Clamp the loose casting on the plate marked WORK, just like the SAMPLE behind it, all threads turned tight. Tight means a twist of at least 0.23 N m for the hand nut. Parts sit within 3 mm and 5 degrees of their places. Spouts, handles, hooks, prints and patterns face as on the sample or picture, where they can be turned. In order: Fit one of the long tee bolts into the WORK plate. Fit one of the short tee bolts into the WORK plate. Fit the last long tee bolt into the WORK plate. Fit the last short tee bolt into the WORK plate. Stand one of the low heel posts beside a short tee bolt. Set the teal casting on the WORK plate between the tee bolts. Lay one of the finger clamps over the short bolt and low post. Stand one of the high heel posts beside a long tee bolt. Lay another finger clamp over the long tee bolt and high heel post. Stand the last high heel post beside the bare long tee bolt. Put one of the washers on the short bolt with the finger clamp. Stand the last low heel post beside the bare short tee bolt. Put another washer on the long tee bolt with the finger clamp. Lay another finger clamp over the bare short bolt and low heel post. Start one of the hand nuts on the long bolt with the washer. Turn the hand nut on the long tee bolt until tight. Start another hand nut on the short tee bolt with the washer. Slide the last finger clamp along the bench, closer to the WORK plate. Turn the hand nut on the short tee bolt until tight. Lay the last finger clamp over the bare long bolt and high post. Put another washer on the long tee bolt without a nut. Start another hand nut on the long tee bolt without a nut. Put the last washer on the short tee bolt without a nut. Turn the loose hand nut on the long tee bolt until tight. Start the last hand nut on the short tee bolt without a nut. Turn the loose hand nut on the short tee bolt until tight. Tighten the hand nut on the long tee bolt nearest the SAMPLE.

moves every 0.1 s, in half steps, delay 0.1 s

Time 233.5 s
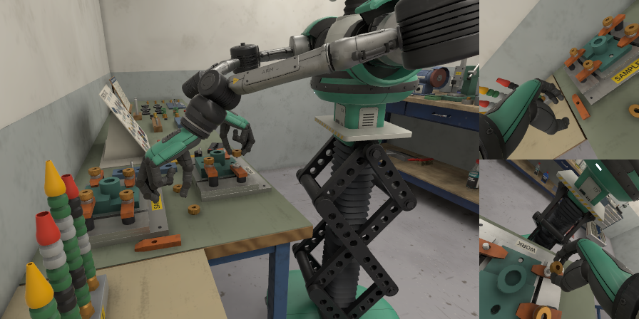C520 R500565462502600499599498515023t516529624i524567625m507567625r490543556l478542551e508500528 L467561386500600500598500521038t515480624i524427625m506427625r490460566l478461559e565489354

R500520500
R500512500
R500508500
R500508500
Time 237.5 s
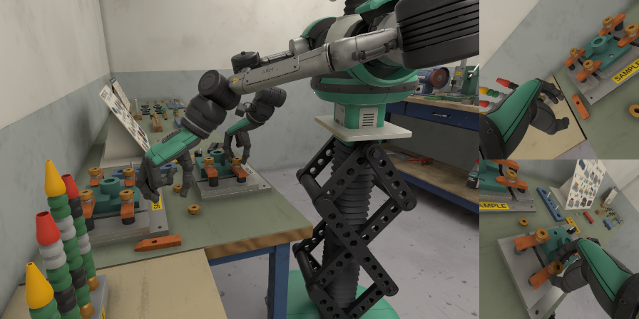C520 R501571462501600499425501566030t515525624i524570626m506571625r490543556l478542551e509507528 L467561385500600500598500521038t515480624i524427625m506427625r490460566l478461559e565489354

hold
hold
hold
R498498501500478500500
R497498502500452500500
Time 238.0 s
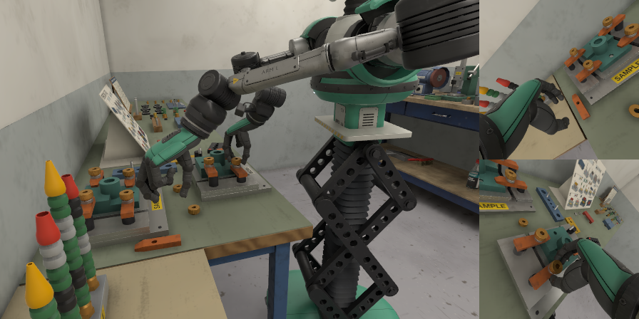C520 R501571462501600499424501564031t514524624i524571626m506570625r490543556l478542551e509506529 L467561386500600500598500521038t515480624i524427625m506427625r490460566l478461559e565489354

R498500501500426500500t500499500r500499501l500499501e491460549
R498500501500406500500r500500503l500500503
R501500502500396500500r500499504l501498505e499450579
R501500502500394500500m500501500r501497505l501499503
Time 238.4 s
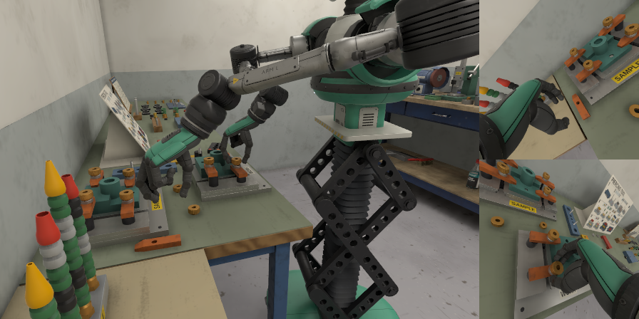C520 R501571462501600500401501510032t514524624i524571625m506570625r490542558l478541553e508497542 L467561386500600500598500521038t515480624i524427625m506427625r490460566l478461559e565489354

R500498500499392498500t501499500r500498505l501498504e513456587
R502500499499392498500r500499505l501499504
R502500499499394498500l501499503e517454560
R500500500499398498500l500500502e513438527
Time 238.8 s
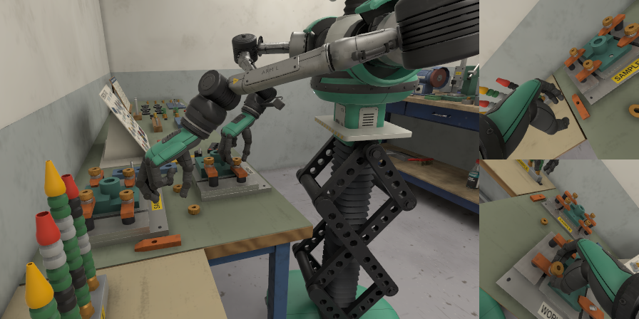C520 R501571462501600501418502443033t515523624i524571625m506571625r490540564l479539558e510490555 L467561386500600500598500521038t515480624i524427625m506427625r490460566l478461559e565489354

R497496499497424499500r500500501
R497496499497452499500
R500500500499466498500
R500500500499468498500e502446470
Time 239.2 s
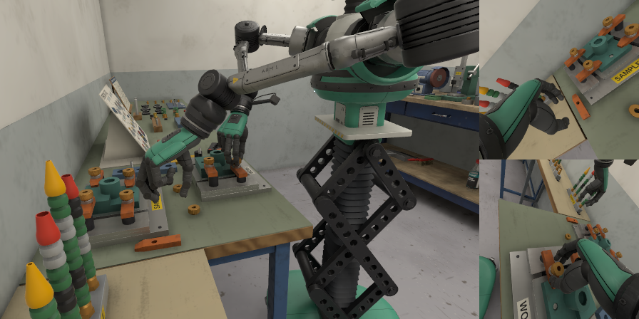C520 R501571462501600500466501406033t515523624i524571625m506571625r490540566l478539560e512477557 L467561386500600500598500521038t515480624i524427625m506427625r490460566l478461559e565488354

R498500501499468498500e503446460
R497498499500468500500e501474476
R496496498499464503500
R503502498500456500500e495590551
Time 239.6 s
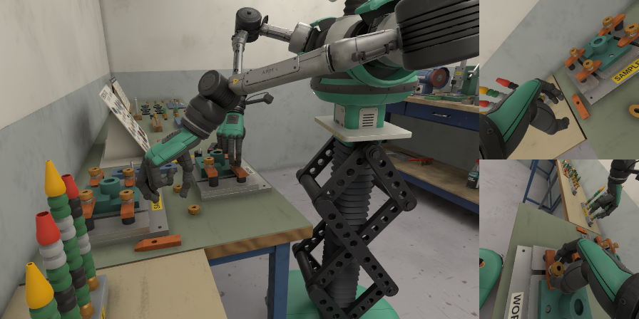C520 R501571462501600500486500401033t515523624i524571625m506571625r490540566l478539560e512470552 L467561385500600500598500521038t515480624i524427625m506427625r490460566l478461559e565489354

R504502502499450498500e497614547
R500500504499448498500e502600529
R499500503500440500500e500582504
R498500501500418500500
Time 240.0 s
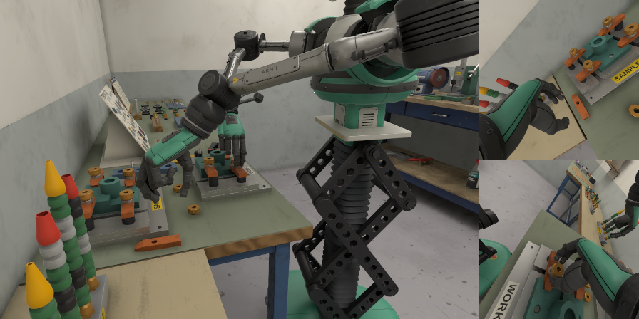C520 R501571462502600500526499403033t515523624i524571625m506571625r490540566l478539560e511494560 L467561386500600500598500521038t515480624i524427625m506427625r490460566l478461559e565489354

R500502500500400500500
R501500497498394501500e483528415
R502500499500392500500
R500500500501392502500e489502395
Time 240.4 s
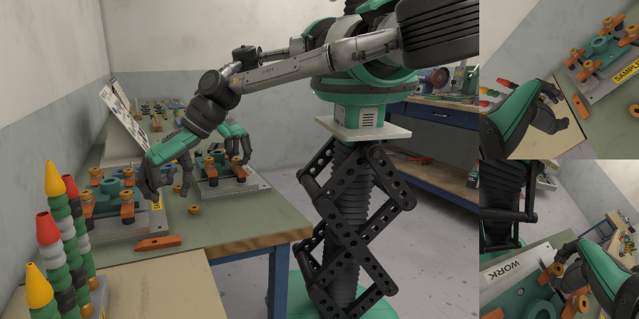C520 R501571462501600499578498437033t515523624i524571625m506571625r490540566l478539560e509501549 L467561386500600500598500521038t515480624i524427625m506427625r490460566l478461559e565489354

R500500500501394502500
R500500500501394502500
R500500500501400502500
R498500501502420503500e509510444
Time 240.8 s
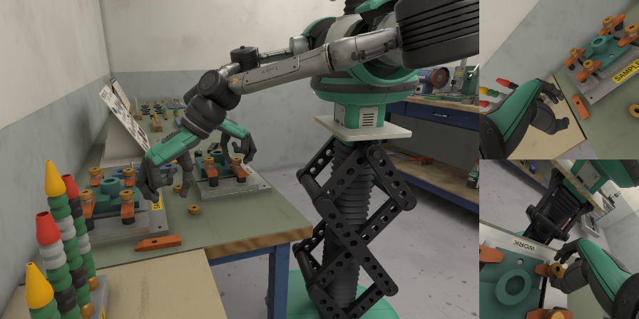C520 R501571462503600498598498521033t515523624i524571625m506571625r490540566l478539560e509502524 L467561386500600500598500521038t515480624i524427625m506427625r490460566l478461559e565489354

R497500502502444503500t500503500i500495500m500496500e509516466
R498500501502468503500t500504500
R498500501502486503500i500494500m500496500
Rt500504500i500494500m500496500
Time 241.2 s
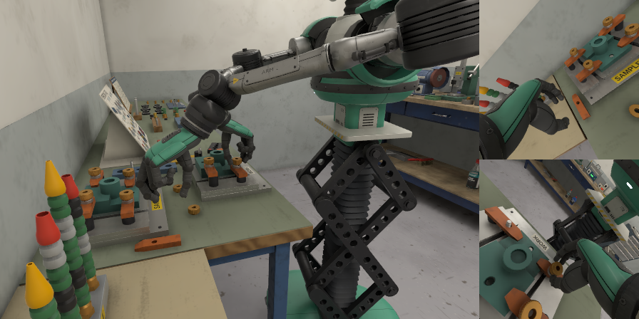C520 R501571462502600499584499554027t515525624i524566626m506568625r490540566l478539560e510504520 L467561386500600500598500521038t515480624i524427625m506427625r490460566l478461559e565489354

Rt500499500i500497500m500496500
R500498500500500500500i499500499m500495500
Rt500501500i499497499m501500500
Rt500508499i499496499m500500499r500500499l501500499
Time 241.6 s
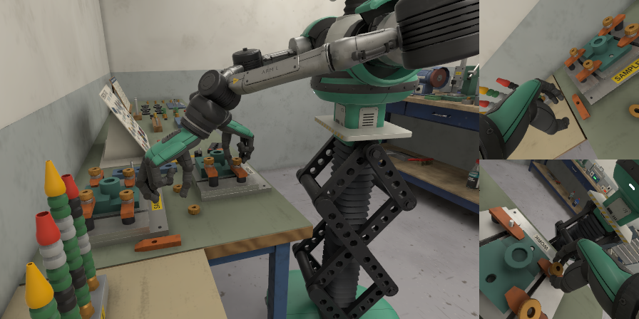C520 R501571462502600500583499555026t515523624i524564625m506564625r490540566l478539560e510504520 L467561386500600500598500521038t515480624i524427625m506427625r490460566l478461559e565489354

Rt501512498i500494499m500498499r500500497l501500497
R501500502500512500500t501510498
R503500501500534500500i499494499m500496499r500500497l501500497
R503500501500560500500r500500497l501500497
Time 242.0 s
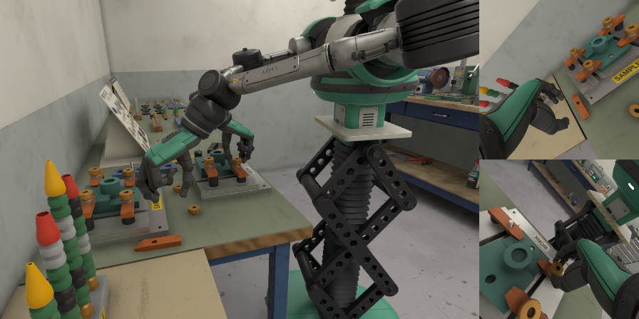C520 R501571462501600500587499549023t515526624i525564626m506565625r490540563l479539557e510505522 L467561385500600500598500521038t515480624i524427625m506427625r490460566l478461559e565489354

R503500501500586500500i498493498
R502500499500602500500t502510498r500500497l500500498e497514583
R500500500500606500500t502511497i499493498m500496498l500500498
R500500500500606500500t502512497r500501497e507508600
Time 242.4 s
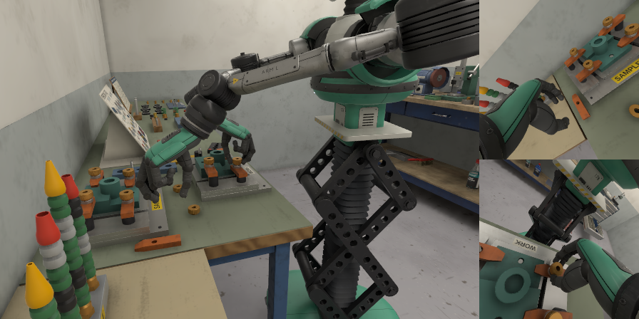C520 R501571462501600500600499496023t514526624i524563626m506564625r490540560l479539554e509508533 L467561386500600500598500521038t515480624i524427625m506427625r490460566l478461559e565489354

R499500498498606501500i499493498l500501498
R499500498498608501500e519498595
R500500500498608501500r500501499l500501499
R500500500498600501500e519476574
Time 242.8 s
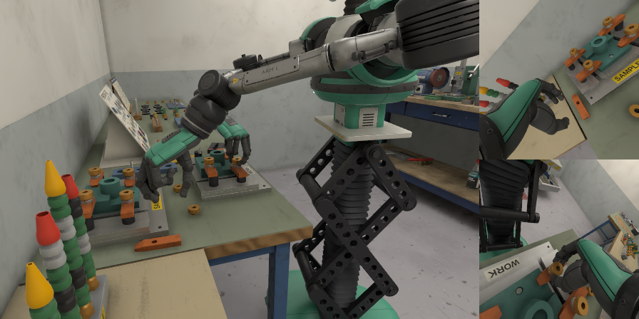C520 R501571462501600501566500425023t514526624i524563626m506564625r490541558l479540552e512509553 L467561386500600500598500521038t515480624i524427625m506427625r490460566l478461559e565489354

R500500500500590500500
R500500500500584500500t503512498r499501499l500501499e512480537
R500500500500582500500
R501500502500580500500
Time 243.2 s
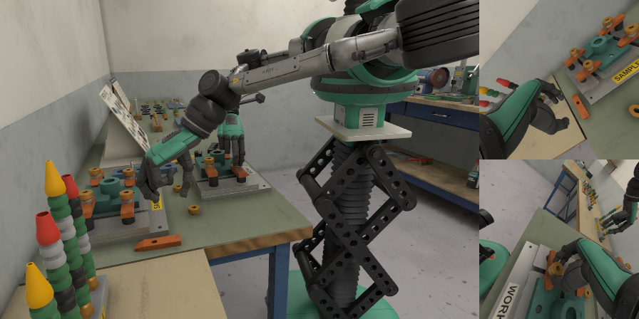C520 R501571462501600500503500400023t514526624i524563626m506564625r490541557l478541551e515504566 L467561386500600500598500521038t515480624i524427625m506427625r490460566l478461559e565489354

R501502502500582500500
R500502500501592502500
R498500501501600502500
R498500501501604502500t504512497i498492498r500501499
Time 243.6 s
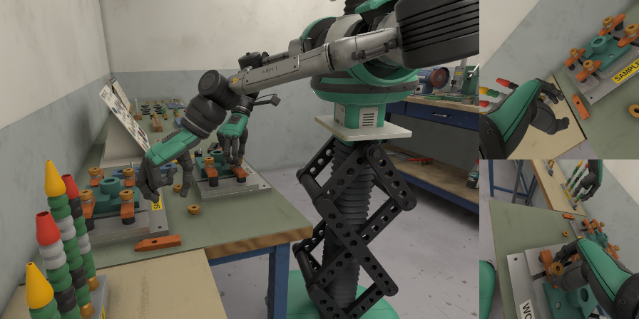C520 R501571462502600500436501423023t514526625i524563626m506564624r490542556l478541551e517511565 L467561386500600500598500521038t515480624i524427625m506427625r490460566l478461559e565489354

R498502501501608502500
R498502501501608502500e490548411
R501500502503608501500
R502500503504608500500e503544398
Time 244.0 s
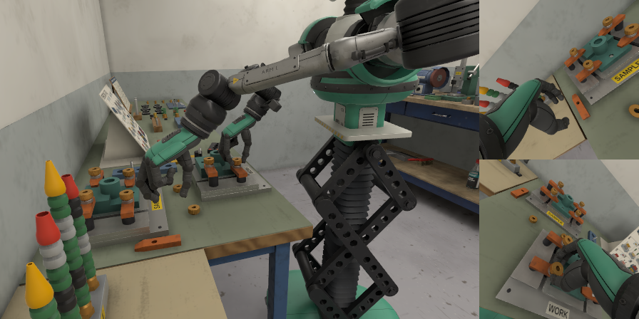C520 R500572462501600498400501492023t515526625i524563626m506564624r490543556l478541551e516522548 L467561386500600500598500521038t515480624i524427625m506427625r490460566l478461559e565489354

R504500502503604498500e492506403
R504500502503584498500e473452422
R501500502504560500500t502508498i499494498m500498500e470432443
R501500502503536501500t500502500i500498500m500499500e483452463
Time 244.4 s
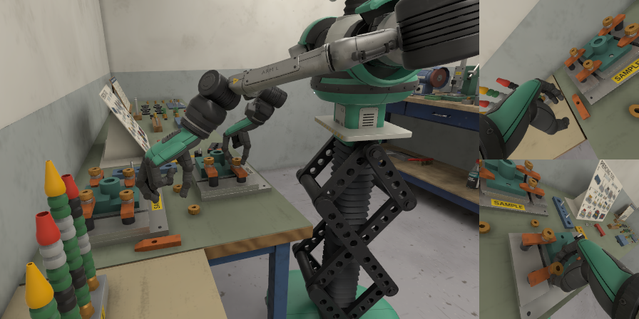C520 R500572463501600498415502552023t516526624i524563626m506564624r490543556l478541551e513520535 L467561385500600500598500521038t515480624i524427625m506427625r490460566l478461559e565489354

R501500502502518499500t500499500i500501500m500501500
Rt500499500i500502500m500502500
R501500502t500499500i500502500m500502500
R501498502500500500500t500498500i500502500m500503500
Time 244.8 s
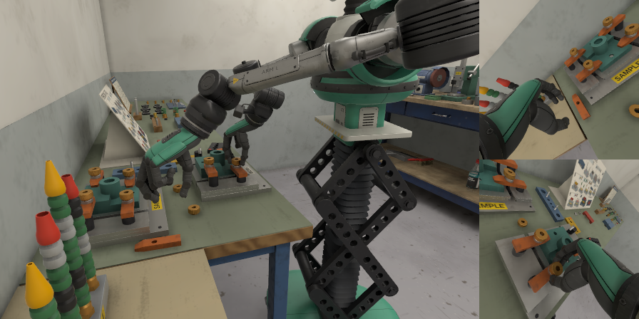C520 R500572463501600500425501566027t515524625i524565626m506565625r490543556l478541551e511515530 L467561386500600500598500521038t515480624i524427625m506427625r490460566l478461559e565489354

Rt500496500i499506500m500504500r500499502l500499501
Rt500497499m500504500r500499504l500499503
Rt500500499i500503499r500498507l501498506
R502500499500492500500t500502500e493482500
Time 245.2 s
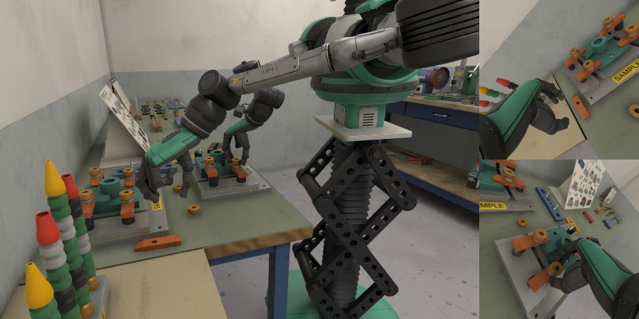C520 R500572463501600499425501566034t515521624i524570626m506569625r490542558l478541552e511515530 L467561386500600500598500521038t515480624i524427625m506427625r490460566l478461559e565489354

R501500497500472500500r500500503e485456510
R499498498501446502500r500500502l500500502
R498498501500420500500r500500502
R501500502499402498500r500500502l500500502
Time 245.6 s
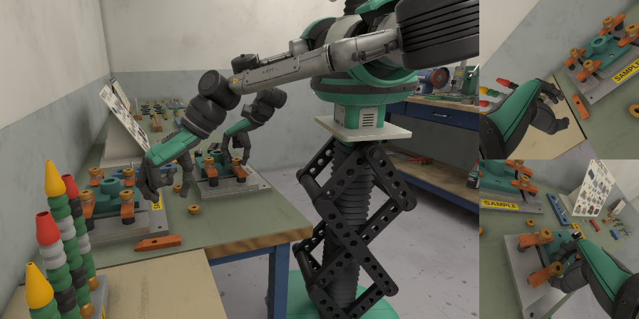C520 R500572462501600500409501542033t515523624i524571625m506570625r490541563l478539557e509506536 L467561385500600500598500521038t515480624i524427625m506427625r490460566l478461559e565489354

R501500502500394500500r500500502
R500498500500392500500e508454590
R502498499500392500500l501500501
R502498499499394498500e517454575
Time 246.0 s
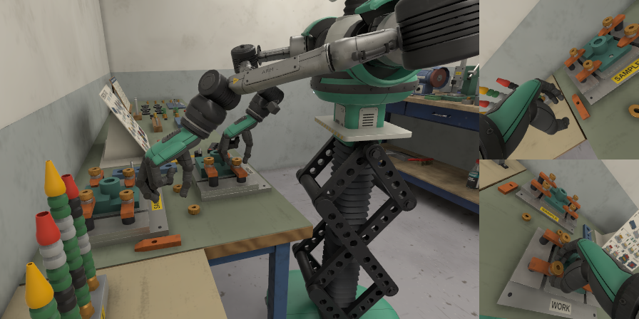C520 R500572462501600500406501465033t515523624i524571625m506570625r490541566l478539559e510497554 L467561386500600500598500521038t515480624i524427625m506427625r490460566l478461559e565489354

R500502500499394498500
R500500500499402498500e509438525
R497496499497428499500
R497496499497450499500
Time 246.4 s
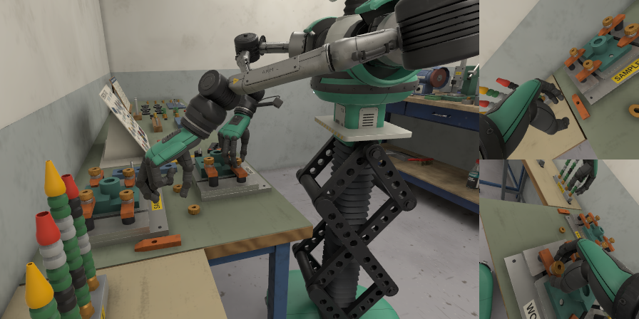C520 R501572462501600501455501411033t515523624i524571625m506570625r490541566l479539560e512485561 L467561386500600500598500521038t515480624i524427625m506427625r490460566l478461559e565489354

R500500500499458498500
R500498500500458500500
R497498499500458500500e497482485 Le502500499
R497498499500456500500e498542511
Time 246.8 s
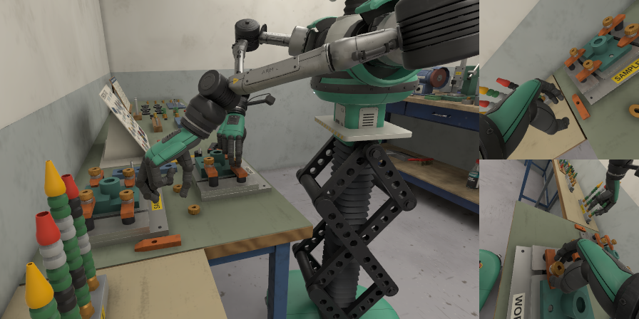C520 R501572462500600500486500401033t515523624i524571625m506570625r490541566l479539560e512477556 L467561386500600500598500521038t515480624i524427625m506427625r490460566l478461559e565489354

R500500500500452500500e500582529
R501500502499450498500e503590527
R501500502499450498500e504582509
R500500500500434500500
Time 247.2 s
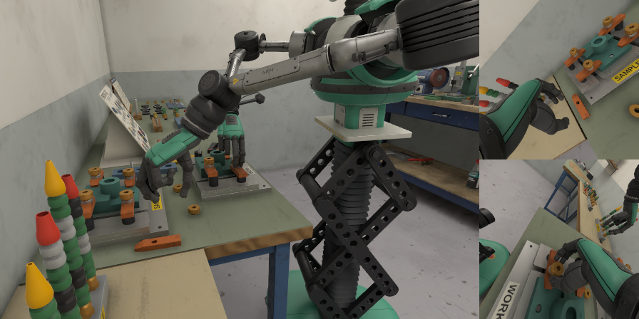C520 R501571462501600500521499402033t515523624i524571625m506570625r490541566l479539560e512494561 L467561386500600500598500521038t515480624i524427625m506427625r490460566l478461559e565489354

R500500500501412502500
R502500499500398500500
R502500499500394500500e483518411
R500500500500392500500
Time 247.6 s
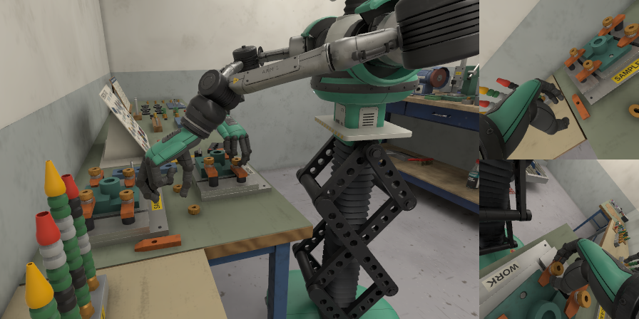C520 R501572462501600500576499436033t515523624i524571625m506570625r490541566l479539560e509503547 L467561386500600500598500521038t515480624i524427625m506427625r490460566l478461559e565489354

R500500500501392502500e490498397
R502500499501392502500
R500500500501394502500e504490407
R498500501502410503500
